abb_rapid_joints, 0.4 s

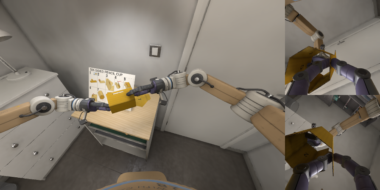R joints 69 25 -67 83 -39 46 23, 381 40 392, -31 95 -5, -53 -13 84, 0, tips 0 -5 145, 0 6 146. L joints 60 54 -77 94 -22 53 28, 378 120 309, -10 -99 -5, 41 1 -91, 0, tips 0 3 145, 0 -8 146. Torso joints 586. Camera 100 -1 660, 72 -2 -70, -3 -100 0
T_ROB_R: MoveAbsJ [69.3,25.4,-67.2,83.1,-38.8,46.3,22.7], vmax, fine, tool0;
T_ROB_R: g_MoveTo 0.0;
T_ROB_R: Set_thumb [0.0,-5.2,145.1];
T_ROB_R: Set_index [0.0,6.1,145.8];
T_ROB_L: MoveAbsJ [59.7,53.9,-77.0,93.8,-21.5,53.4,28.4], vmax, fine, tool0;
T_ROB_L: g_MoveTo 0.0;
T_ROB_L: Set_thumb [0.0,3.2,144.9];
T_ROB_L: Set_index [0.0,-8.1,145.6];
Set_torso [586.5];

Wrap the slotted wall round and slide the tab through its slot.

T_ROB_R: MoveAbsJ [69.1,25.6,-67.1,83.3,-38.8,46.2,22.9], vmax, fine, tool0;
T_ROB_R: Set_thumb [0.0,17.4,130.5];
T_ROB_R: Set_index [0.0,-27.8,122.9];
T_ROB_L: g_MoveTo 0.3;
T_ROB_L: Set_thumb [0.0,-16.8,133.5];
T_ROB_L: Set_index [0.0,25.9,121.6];
